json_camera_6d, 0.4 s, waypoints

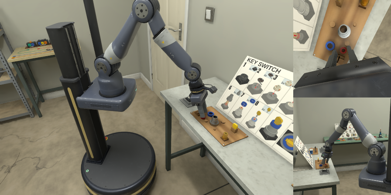R 285 76 908, 34 87 37, -51 50 -70, 34. Base. Camera 1417, -6 -83 -55
{"arm": {"position": [0.285, 0.076, 0.908], "rotation": [0.794, -0.049, -0.605, -0.506, 0.497, -0.705], "gripper": 0.034}, "base": [0.000, 0.000, 0.000]}

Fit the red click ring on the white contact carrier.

{"arm": {"position": [0.286, 0.091, 0.915], "rotation": [0.529, 0.128, -0.839, -0.814, 0.357, -0.459], "gripper": 0.034}, "base": [0.000, 0.000, 0.000]}
